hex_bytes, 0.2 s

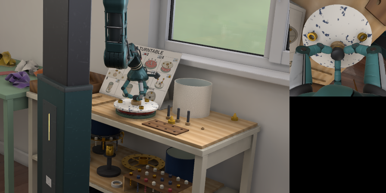R -4 586 2174, 0 100 -1, -65 0 -76, 35, tips 0 -25 137, 23 13 137, -23 13 137. Base. Camera 1449, 1 25 97, 100 -6 0

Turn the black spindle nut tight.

8008008007F37F56C3CB68007F57EE7E67F27E58177F07EC800800800
